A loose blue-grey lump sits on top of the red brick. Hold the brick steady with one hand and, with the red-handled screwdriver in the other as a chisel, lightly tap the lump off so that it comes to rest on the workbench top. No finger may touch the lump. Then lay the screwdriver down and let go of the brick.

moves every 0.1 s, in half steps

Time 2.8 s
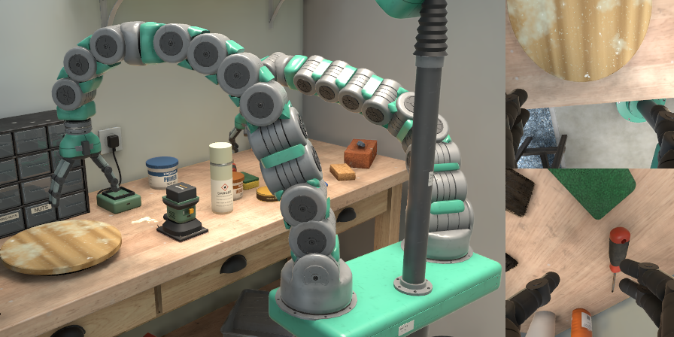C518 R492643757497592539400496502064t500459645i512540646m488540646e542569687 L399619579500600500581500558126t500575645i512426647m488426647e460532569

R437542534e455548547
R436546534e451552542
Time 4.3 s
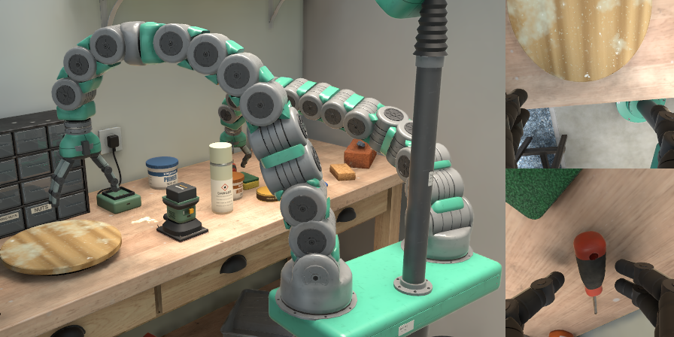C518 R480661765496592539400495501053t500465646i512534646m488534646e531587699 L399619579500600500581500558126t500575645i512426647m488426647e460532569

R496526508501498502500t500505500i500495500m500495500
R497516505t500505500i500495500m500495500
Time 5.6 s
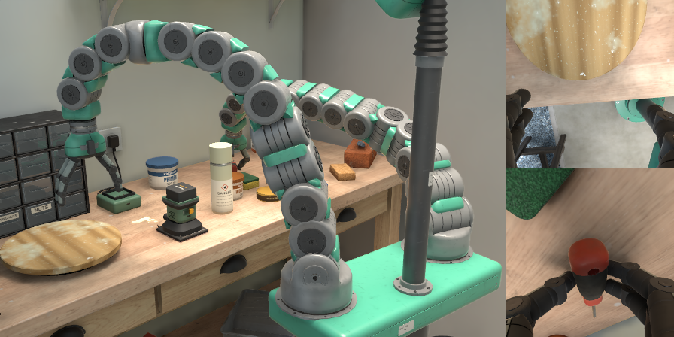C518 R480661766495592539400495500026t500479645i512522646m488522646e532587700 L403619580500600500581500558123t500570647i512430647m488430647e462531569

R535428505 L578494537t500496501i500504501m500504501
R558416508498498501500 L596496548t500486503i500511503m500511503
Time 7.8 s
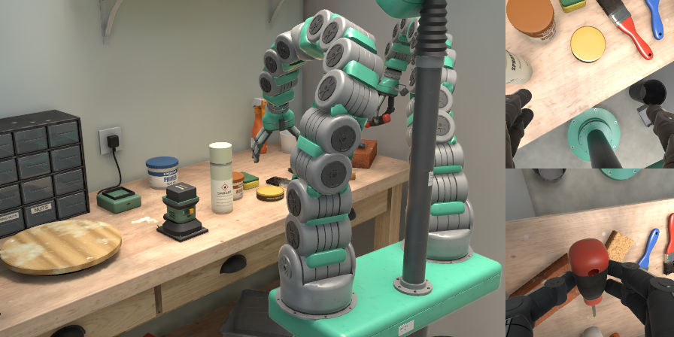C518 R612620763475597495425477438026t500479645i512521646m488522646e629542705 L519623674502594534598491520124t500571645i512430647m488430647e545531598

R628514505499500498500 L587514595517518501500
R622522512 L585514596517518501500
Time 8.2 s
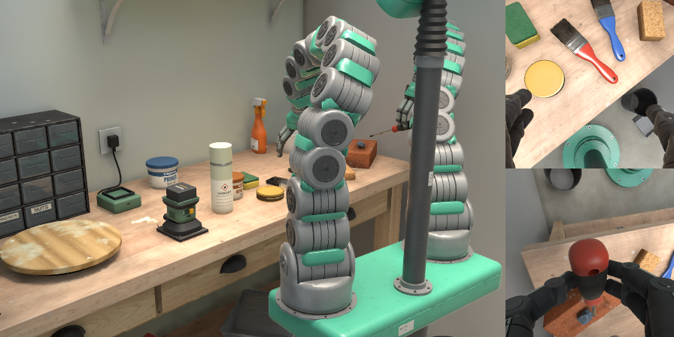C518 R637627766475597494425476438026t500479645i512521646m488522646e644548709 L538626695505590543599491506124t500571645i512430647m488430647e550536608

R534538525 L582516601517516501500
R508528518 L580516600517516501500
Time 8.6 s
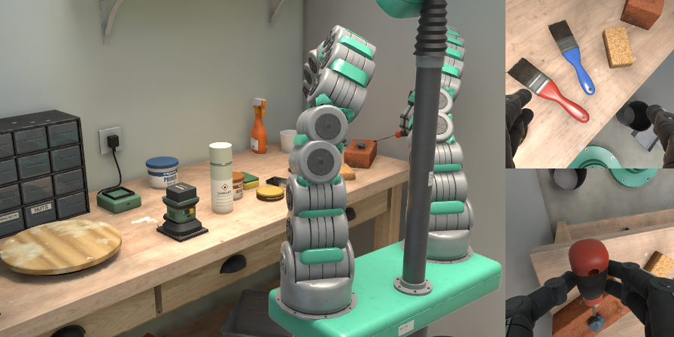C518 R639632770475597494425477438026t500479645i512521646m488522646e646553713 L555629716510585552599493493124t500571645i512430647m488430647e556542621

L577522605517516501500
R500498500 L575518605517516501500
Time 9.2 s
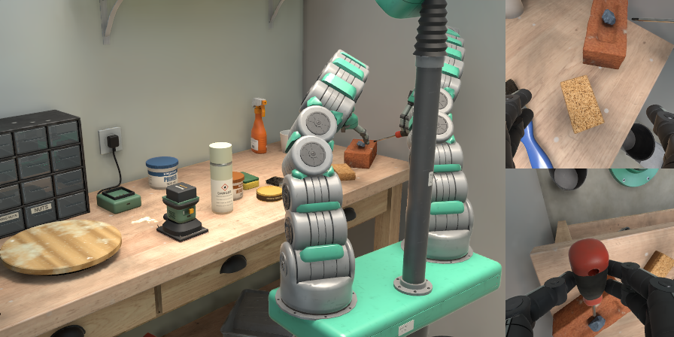C518 R639631770475597494425477438026t500479645i512521646m488522646e645552713 L580636750518578561597496476124t500571645i512430647m488430647e561560646

L553524596513510500500
L548524585510510499500
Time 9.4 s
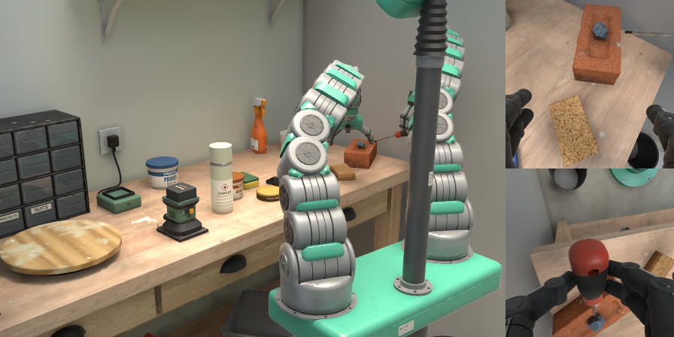C518 R639631770475597494425477438026t500479645i512521646m488522646e645552713 L585638760519576562596498473124t500571645i512430647m488430647e560568654

L543526583510508499500e488560576
L539530584508508497500e498558577
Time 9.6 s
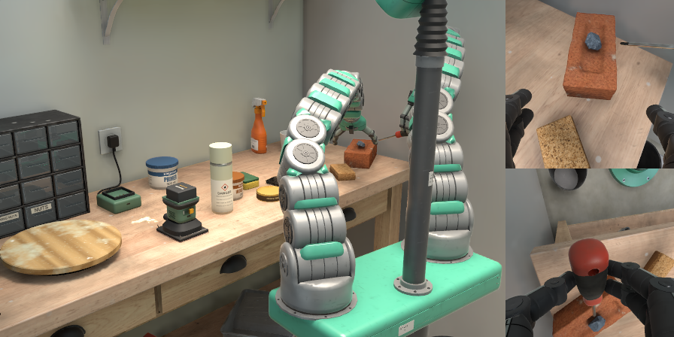C518 R639631770475597494425477438026t500479645i512521646m488522646e645552713 L591640768521574564595498470124t500571645i512430647m488430647e558574662

L532534576506506500500e505562570
L515534556506502500500e503558547
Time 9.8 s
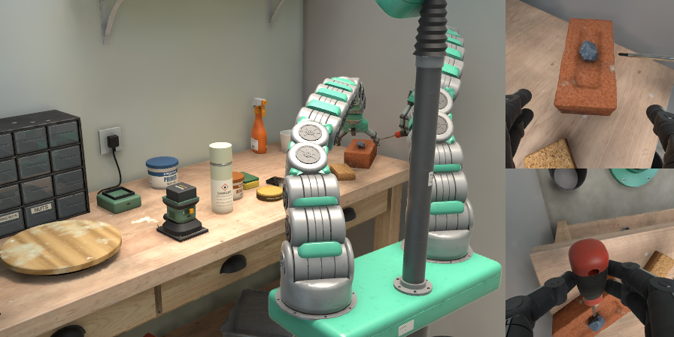C518 R639631770475597494425477438026t500479645i512521646m488522646e645552713 L594644776523573564595499468124t500571645i512430647m488430647e559581670

L507526534e501540527
R500498500 L499514517
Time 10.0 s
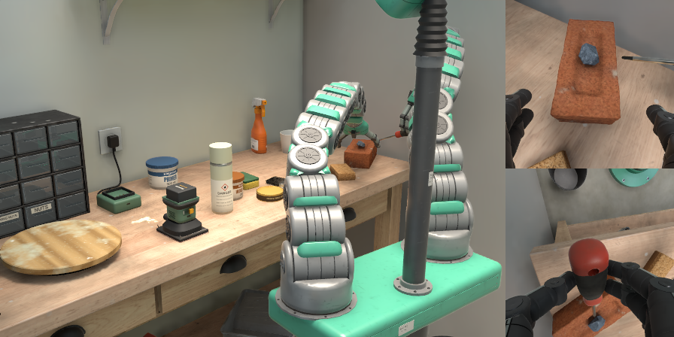C518 R639631770475597494425477438026t500479645i512521646m488522646e645553713 L594647779523572565595499468124t500571645i512430647m488430647e559586673

hold
R500500500
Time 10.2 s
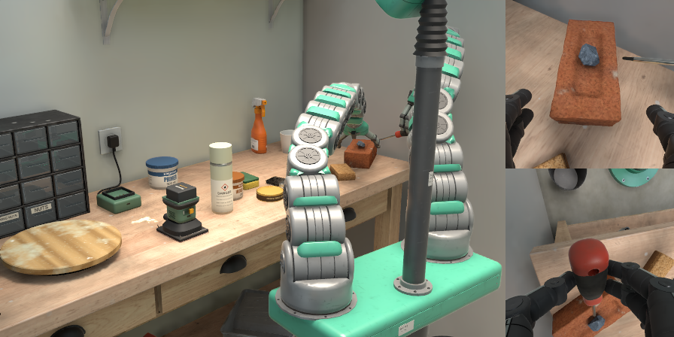C518 R639631770475597494425477438026t500479645i512521646m488522646e645552713 L594647779523572566595499468124t500571645i512430647m488430647e559586674

hold
L500500500
L500502500t500497500i500501500m500501500
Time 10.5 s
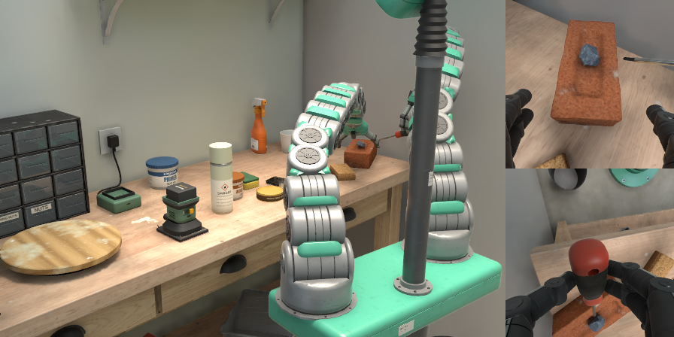C518 R639631770475597494425477438026t500479645i512521646m488522646e645553713 L594647779523572566595499468124t500571645i512430647m488430647e559586674

L502514506t500494500i500505500m500505500
L504532511
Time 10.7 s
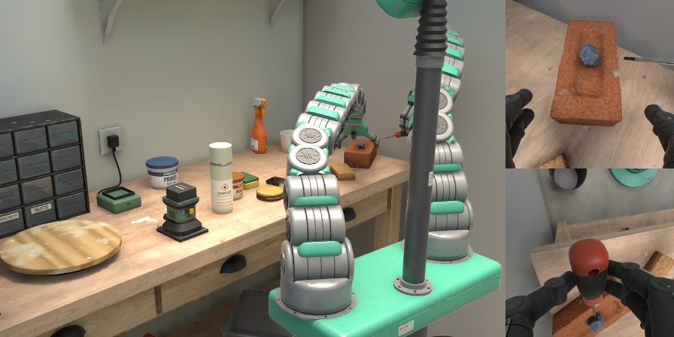C518 R639631770475597494425477438026t500479645i512521646m488522646e645553713 L594648779523572566595499468119t500568646i512432647m488432647e559587674

L505548515t500496500i500504500m500504500
L504554518i500504500m500504500
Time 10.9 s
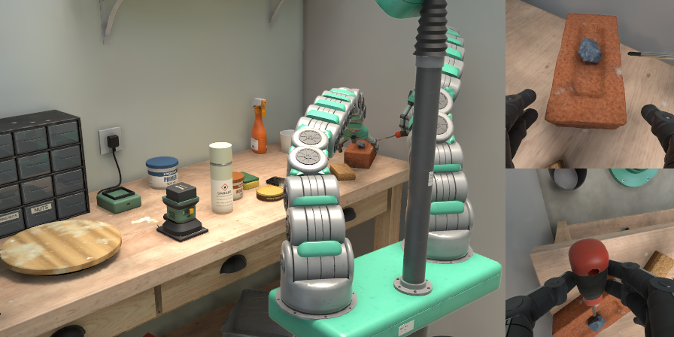C518 R639631770475597494425477438026t500479645i512521646m488522646e645553713 L595652781523572566595499468112t500565646i512435647m488435647e559591676

L503548516t500498500i500504500m500504500
Rt500525489m500478491 L504534511t500498500i500504500m500504500
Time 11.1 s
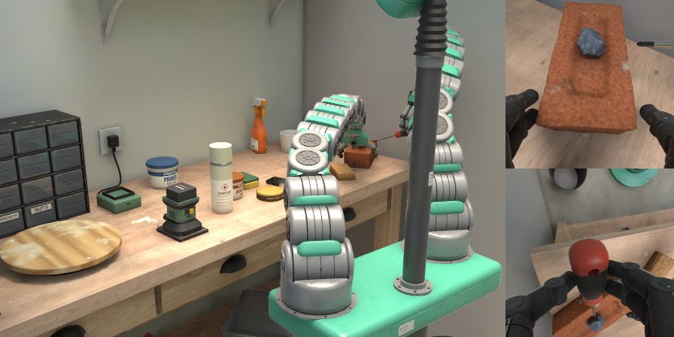C518 R639631770475597494425477438026t500479645i512521646m488522646e645553713 L595657783523572565595499468109t500564646i512437647m488437647e559596678

L502516506t500497500i500504500m500504500
Lt500497500i500504500m500504500
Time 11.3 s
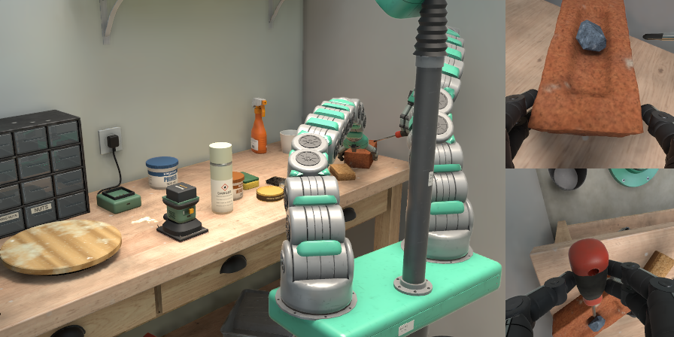C518 R639631770475597494425477438026t500478645i512521646m488522646e645553713 L596660784523572565595499468105t500562646i512440647m488440647e559598679

Lt500497500i500504500m500504500
Lt500497500i500504500m500504500
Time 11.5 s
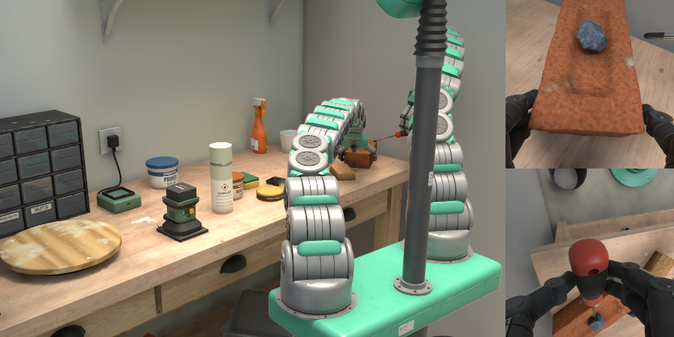C518 R639631770475597494425477438026t500478645i512521646m488522646e645553713 L595660784523572566595499468100t500560646i512442647m488442647e559598679

Lt500497500i500504500m500499500
Lt500497500i500499500m500499500
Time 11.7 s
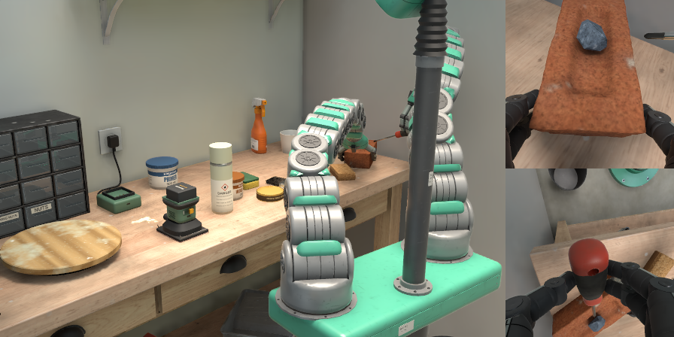C518 R639631770475597494425477438026t500478645i512521646m488522646e645553713 L595660784523572566595499468097t500557646i512444647m488442647e559598679

Lt500497500i500499500
Lt500497500
R496504501 Lt500497500
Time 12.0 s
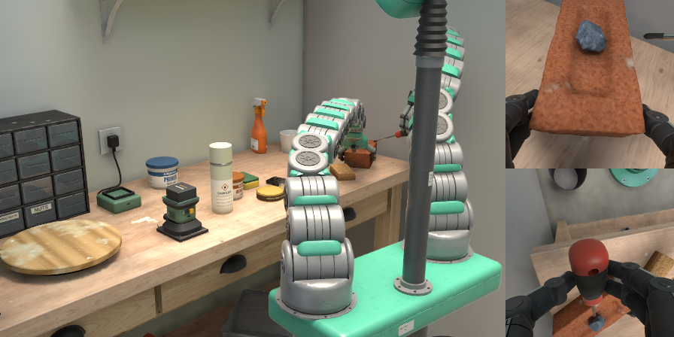C518 R639631770475597494425477438026t500478645i512521646m488522646e645553713 L595660784523572566595499468097t500556646i512442647m488442647e559598679

R488516508 Lt500498500i500503500m500503500
R481522513 Lt500487501i500512501m500512501
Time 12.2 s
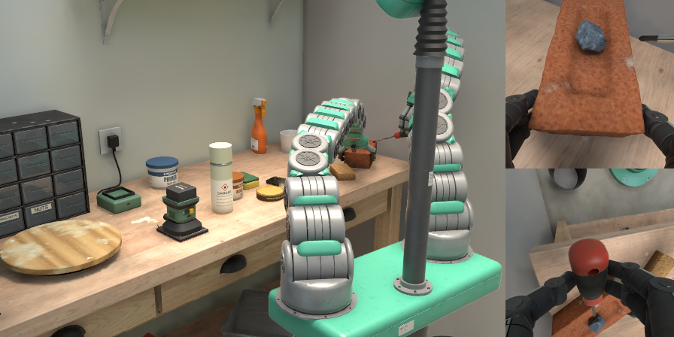C518 R638633770475597494425477438026t500478645i512521646m488522646e645553714 L596660784523572566595499468096t500555646i512442647m488442647e559598679

R478518516 Lt500476499i500521501m500520501
R469508527 Lt500471498i500523500m500522500
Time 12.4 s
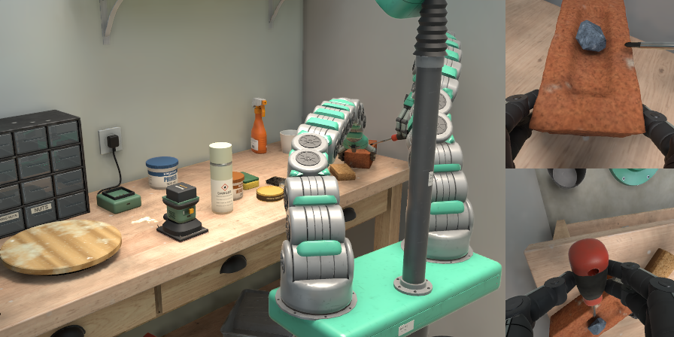C518 R635635772475597494425477438026t500478645i512521646m488522646e643555715 L595660784523572566595499468093t500554646i512445647m488444647e559598679

R446502548 Lt500470497i500524500m500523500
R433502558
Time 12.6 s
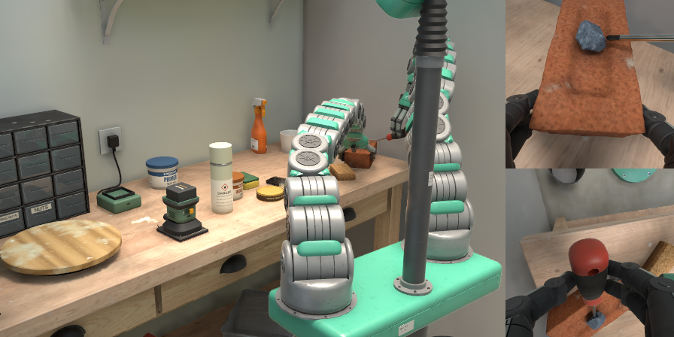C518 R630635777475597494425477438026t500478645i512521646m488522646e639557720 L595660784523572566595499468092t500553646i512445647m488444647e559598679

R441502551
R462500532
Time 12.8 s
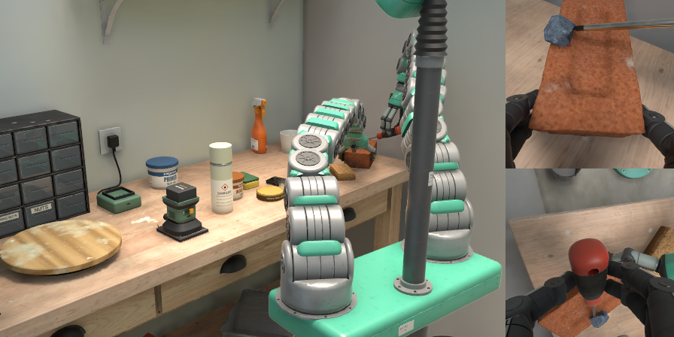C518 R623635783476597494425477438026t500478645i512521646m488522646e633561725 L595660783523572566595499468092t500553646i512445647m488444647e560598679

R484500514
R495500504
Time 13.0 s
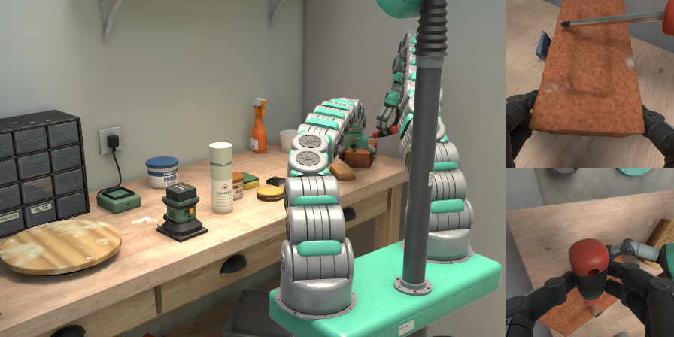C518 R621636784476597494425477438026t500478645i512521646m488522646e631563727 L595660784523572566595499468092t500553646i512445647m488444647e559598679

hold
hold
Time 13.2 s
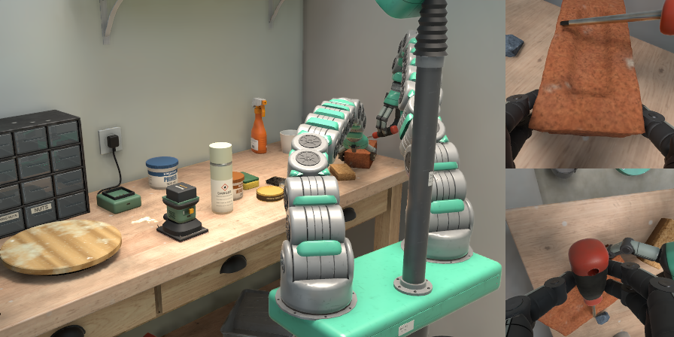C518 R621636785475597494425477438026t500478645i512521646m488522646e631563727 L596660784523572566595499468092t500553646i512445647m488444647e559598679

hold
hold
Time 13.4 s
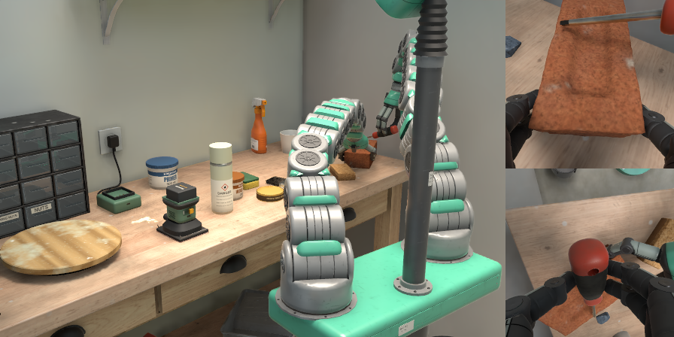C518 R621636785475597494425477438026t500478645i512521646m488522646e632563727 L596660784523572566595499468092t500553646i512445647m488444647e559598679

R509488490
R518472484
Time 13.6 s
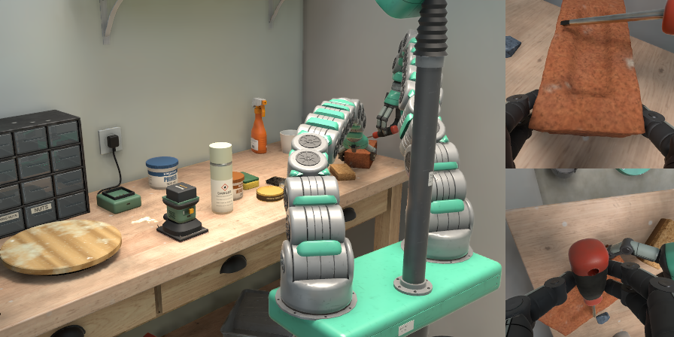C518 R622635784475597494425477438026t500478645i512521646m488522646e632562726 L595660784523572566595499468092t500553646i512445647m488444647e559598679

R507444483503502501500
R485424488503502501500
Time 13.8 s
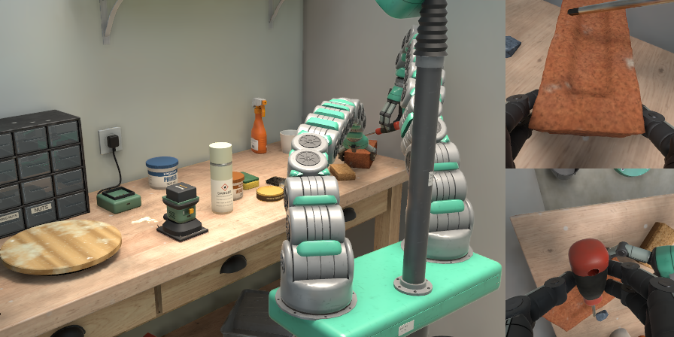C518 R623629782475597495425478438026t500478645i512521646m488522646e633558723 L596660784523572566595499468092t500553646i512445647m488444647e559598679

R448420501506506500500
R413432510509508501500
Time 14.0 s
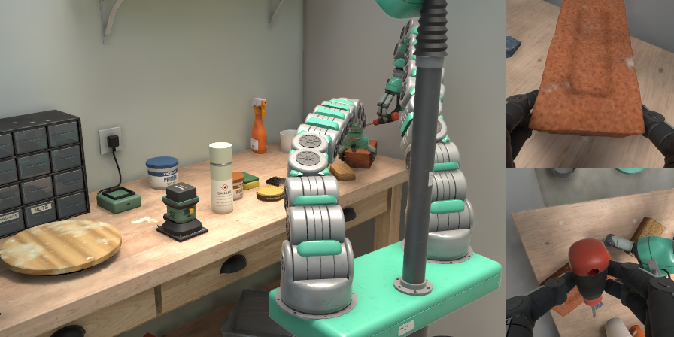C518 R618621782475597498424479439026t500478645i512521646m488522646e630554721 L596660784523572566595499468092t500553646i512445647m488444647e559598679

R391450514511510501500
R380468513513512500500
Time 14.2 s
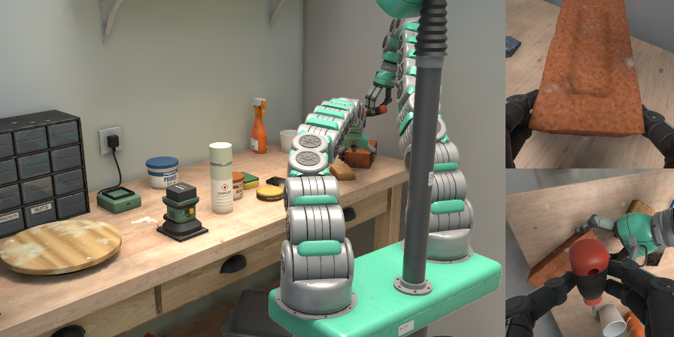C518 R607615783475597502421481441026t500478645i512521646m488522646e623551719 L595660784523572566595499468092t500553646i512445647m488444647e559598679

R377486510515514501500
R377498505516516503500
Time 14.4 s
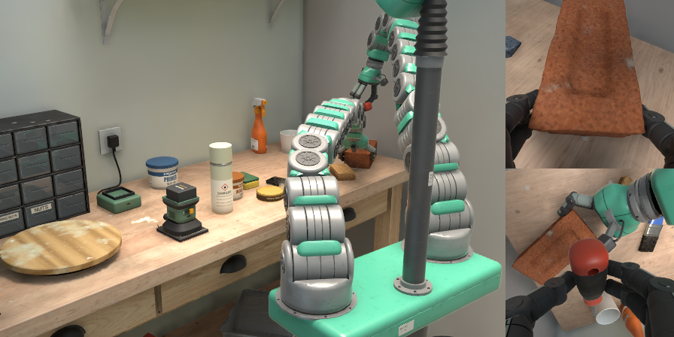C518 R593613785475597509419484444026t500478645i512521646m488522646e616548716 L595660784523572566595499468092t500553646i512445647m488444647e559598679

R375510500516516503500
R378518495518516502500
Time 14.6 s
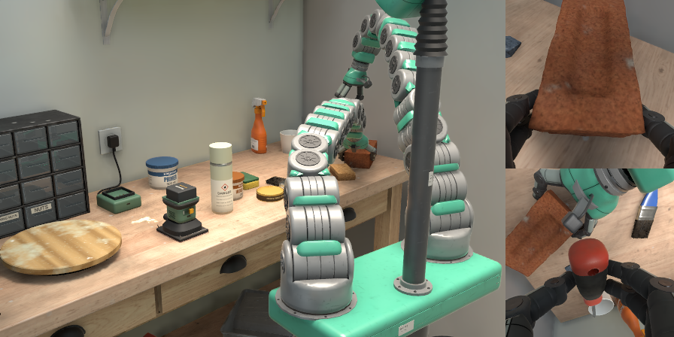C518 R580614785475596515415486448026t500478645i512521646m488522646e608546712 L596660784523572566595499468092t500553646i512445647m488444647e559598679

R379530490520516502500
R381538485517516501500
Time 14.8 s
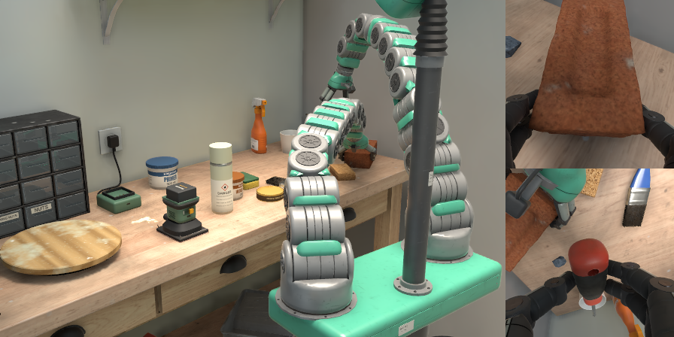C518 R567617784476594523413489453026t500478645i512521646m488522646e600544708 L595660784523572566595499468092t500553646i512445647m488444647e559598679

R385544479515516501500
R389552476515514501500
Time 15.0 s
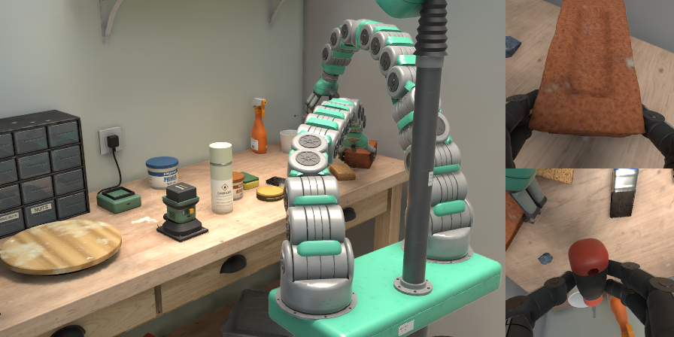C518 R554621782478593529410492458026t500478645i512521646m488522646e591544704 L596660784523572566595499468092t500553646i512445647m488444647e559598679

R392562473515512501500
R397568469513510502500
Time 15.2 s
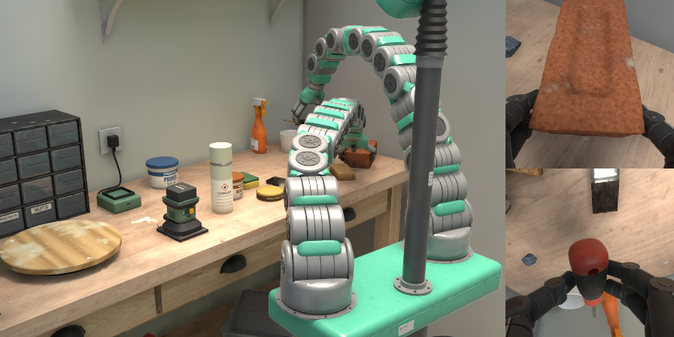C518 R542628780479591535408494461026t500478645i512521646m488522646e582546700 L595660784523572566595499468092t500553646i512445647m488444647e559598679

R403572467509508503500
R410580465507506502500e415542472
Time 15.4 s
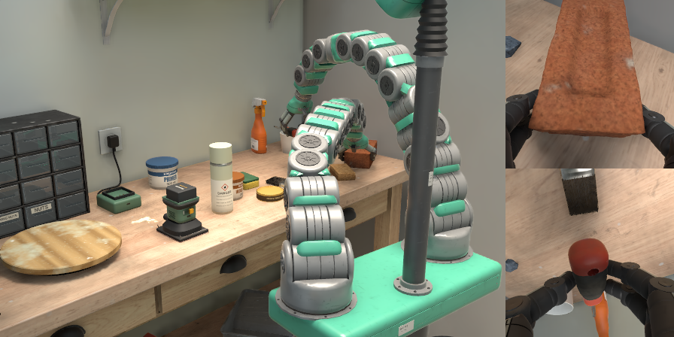C518 R532635776480590539407495464026t500478645i512521646m488522646e573550697 L596660784523572566595499468092t500553646i512445647m488444647e559598679

R418582464
R431582464
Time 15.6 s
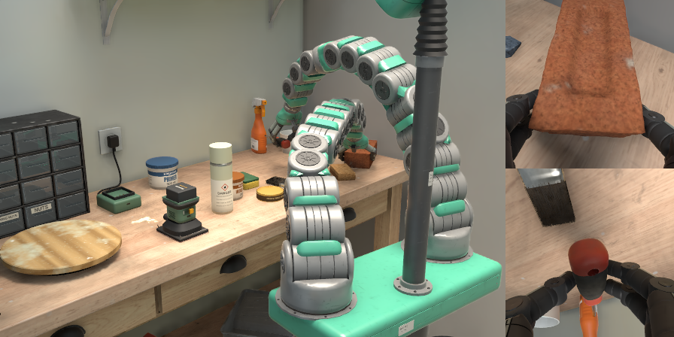C518 R523644773481589541406495465026t500478645i512521646m488522646e564555694 L595660784523572566595499468092t500553646i512445647m488444647e559598679

R444576466
R458570468
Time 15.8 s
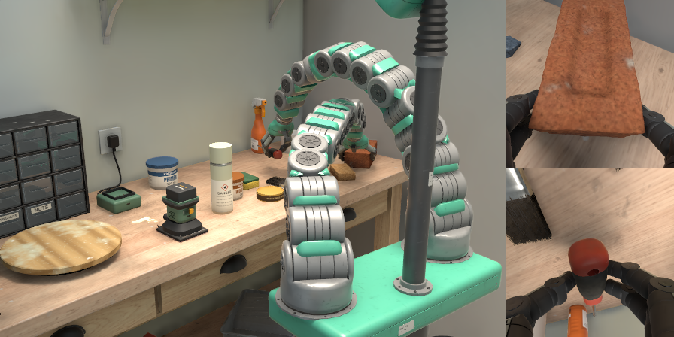C518 R516652769481589541406495465026t500478645i512521646m488522646e558559693 L595660784523572566595499468092t500553646i512445647m488444647e559598679

R468556479
R478546484
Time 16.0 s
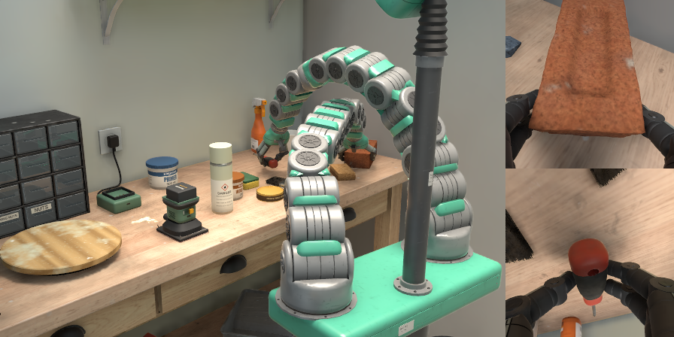C518 R512659766480589541406495465026t500478645i512521646m488522646e554563692 L595660784523572566595499468092t500553646i512445647m488444647e559598679

R489536491
R494526496
